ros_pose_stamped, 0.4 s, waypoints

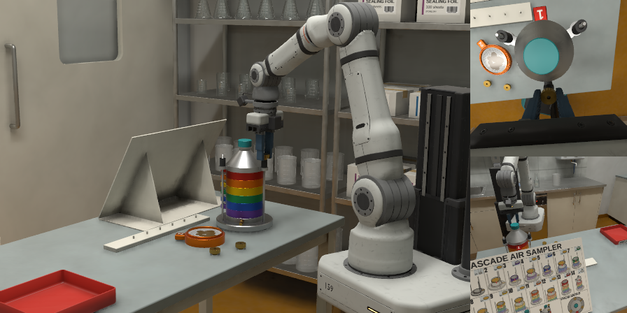R 74 -471 215, 0 -1 -100, -94 -34 0, 26. Base. Camera 1144 1181 621, -50 -84 -20, -86 51 0
pose: {position: {x: 0.0740, y: -0.4706, z: 0.2154}, orientation: {x: 0.820, y: -0.573, z: 0.003, w: 0.004}}
gripper: {position: 0.0255}
base: {forward: 0.0000, left: 0.0000, turn_left: 0.000}

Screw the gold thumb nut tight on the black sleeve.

pose: {position: {x: 0.0737, y: -0.4705, z: 0.2152}, orientation: {x: 0.456, y: -0.890, z: 0.005, w: -0.003}}
gripper: {position: 0.0159}
base: {forward: -0.0001, left: 0.0000, turn_left: 0.000}
